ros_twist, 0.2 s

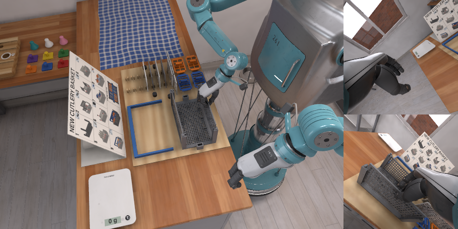R 387 -18 133, 0 2 -100, 100 -7 0, 0, tips 14 39 125, 22 52 124, 2 51 125. L 480 390 393, 0 0 -100, -100 1 0, 40, tips 15 -19 124, 21 -74 125, 4 -74 125. Base. Camera 706 564 1027, -15 -54 -83, -94 34 -5

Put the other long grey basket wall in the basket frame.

right_twist: {linear: {x: 0.000, y: -0.002, z: -0.072}, angular: {x: 0.00, y: 0.00, z: 0.00}}
right_gripper: {position: 0.000}
right_thumb: {thumb_x: 0.000, thumb_y: 0.000, thumb_z: 0.000}
right_index: {index_x: 0.000, index_y: 0.000, index_z: 0.000}
right_middle: {middle_x: 0.000, middle_y: 0.000, middle_z: 0.000}
left_twist: {linear: {x: 0.000, y: 0.000, z: 0.000}, angular: {x: 0.00, y: 0.00, z: 0.00}}
left_gripper: {position: 0.040}
left_thumb: {thumb_x: 0.000, thumb_y: 0.000, thumb_z: 0.000}
left_index: {index_x: 0.000, index_y: 0.000, index_z: 0.000}
left_middle: {middle_x: 0.000, middle_y: 0.000, middle_z: 0.000}
cmd_vel: {linear: {x: 0.000, y: 0.000}, angular: {z: 0.00}}
